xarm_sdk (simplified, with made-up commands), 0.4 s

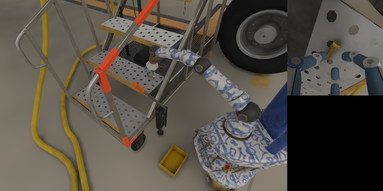R 514 -524 653, 13 -23 -97, 72 69 -7, 34, tips 0 -27 146, 21 12 146, -21 12 146. Camera 592 448 1483, 0 -67 -74, -99 9 -8
arm.set_servo_cartesian([513.5, -523.8, 653.3, -175.9, 14.6, 134.8])
arm.set_gripper_position(202)
arm.move_thumb(0.0, -27.1, 146.1)
arm.move_index(20.5, 11.8, 146.0)
arm.move_middle(-20.6, 11.9, 146.0)

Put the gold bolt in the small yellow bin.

arm.set_servo_cartesian([514.4, -524.8, 651.0, -175.9, 14.8, 134.9])
arm.set_gripper_position(214)
arm.move_thumb(0.0, -26.3, 147.0)
arm.move_index(22.2, 12.8, 146.5)
arm.move_middle(-22.4, 12.9, 146.5)
